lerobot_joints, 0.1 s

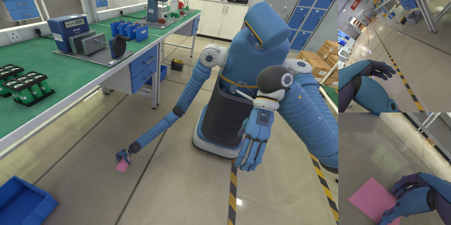R joints 32 14 21 76 -22 -67 75, 629 -681 14, 5 0 -100, 4 -100 0, 72, tips 14 -3 142, 23 84 142, 6 84 141, -11 86 137. L joints 103 16 -51 108 42 -116 62, 776 -35 769, 0 0 -100, -100 0 0, 116, tips 15 27 139, 23 -111 142, 6 -111 142, -10 -112 137. Torso joints 21. Camera 1154 -184 1181, -72 -21 -67, -35 93 8
{"right_j1.pos": 31.7, "right_j2.pos": 14.3, "right_j3.pos": 20.7, "right_j4.pos": 75.7, "right_j5.pos": -22.1, "right_j6.pos": -67.4, "right_j7.pos": 74.5, "right_grip.pos": 62, "right_thumb_x.pos": 14.5, "right_thumb_y.pos": -2.7, "right_thumb_z.pos": 142.2, "right_index_x.pos": 23.1, "right_index_y.pos": 84.3, "right_index_z.pos": 141.7, "right_middle_x.pos": 5.9, "right_middle_y.pos": 84.3, "right_middle_z.pos": 140.7, "right_ring_x.pos": -10.6, "right_ring_y.pos": 85.7, "right_ring_z.pos": 137.3, "left_j1.pos": 103.3, "left_j2.pos": 15.9, "left_j3.pos": -51.4, "left_j4.pos": 108.0, "left_j5.pos": 42.3, "left_j6.pos": -115.7, "left_j7.pos": 62.5, "left_grip.pos": 100, "left_thumb_x.pos": 15.2, "left_thumb_y.pos": 26.8, "left_thumb_z.pos": 138.8, "left_index_x.pos": 23.0, "left_index_y.pos": -110.9, "left_index_z.pos": 142.2, "left_middle_x.pos": 6.0, "left_middle_y.pos": -110.9, "left_middle_z.pos": 142.1, "left_ring_x.pos": -10.5, "left_ring_y.pos": -111.6, "left_ring_z.pos": 137.4, "t1.pos": 21.5}

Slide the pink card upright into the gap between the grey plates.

{"right_j1.pos": 32.0, "right_j2.pos": 14.2, "right_j3.pos": 20.7, "right_j4.pos": 74.3, "right_j5.pos": -21.7, "right_j6.pos": -66.3, "right_j7.pos": 74.8, "right_grip.pos": 63, "right_thumb_x.pos": 14.8, "right_thumb_y.pos": -3.4, "right_thumb_z.pos": 141.8, "right_index_x.pos": 23.4, "right_index_y.pos": 85.3, "right_index_z.pos": 142.2, "right_middle_x.pos": 6.3, "right_middle_y.pos": 85.4, "right_middle_z.pos": 141.7, "right_ring_x.pos": -10.6, "right_ring_y.pos": 85.6, "right_ring_z.pos": 137.3, "left_j1.pos": 103.4, "left_j2.pos": 15.9, "left_j3.pos": -51.4, "left_j4.pos": 107.9, "left_j5.pos": 42.3, "left_j6.pos": -115.7, "left_j7.pos": 62.5, "left_grip.pos": 100, "left_thumb_x.pos": 15.2, "left_thumb_y.pos": 26.8, "left_thumb_z.pos": 138.8, "left_index_x.pos": 23.0, "left_index_y.pos": -110.9, "left_index_z.pos": 142.2, "left_middle_x.pos": 6.0, "left_middle_y.pos": -110.9, "left_middle_z.pos": 142.1, "left_ring_x.pos": -10.5, "left_ring_y.pos": -111.6, "left_ring_z.pos": 137.4, "t1.pos": 20.9}
